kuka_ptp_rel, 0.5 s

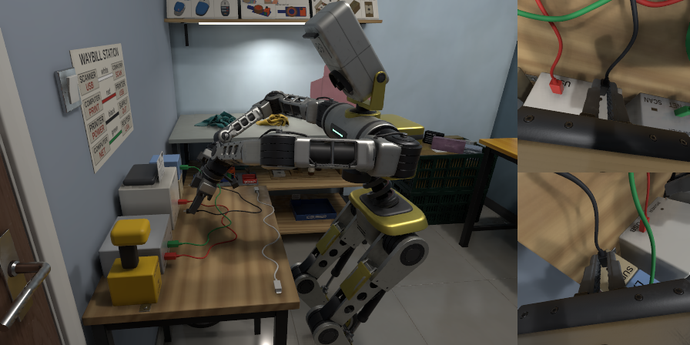R joints 93 66 -114 96 -64 23 -155, 543 -268 50, 55 51 -66, 7 76 65, 12. L joints 96 -2 -112 72 -108 62 -101, 559 -64 49, 50 -3 -87, 7 100 0, 12. Torso joints 324. Base. Camera 535 922 584, -18 -90 -39, -98 19 0

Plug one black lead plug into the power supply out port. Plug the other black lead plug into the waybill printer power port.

R: PTP_REL {A1 -0.77, A2 -1.45, A3 0.18, A4 -1.25, A5 0.40, A6 -0.56, A7 -0.14}
R: GRIP(0.0)
L: PTP_REL {A1 -0.78, A2 -0.76, A3 -0.06, A4 -2.52, A5 0.41, A6 -0.68, A7 -2.04}
L: GRIP(0.0)
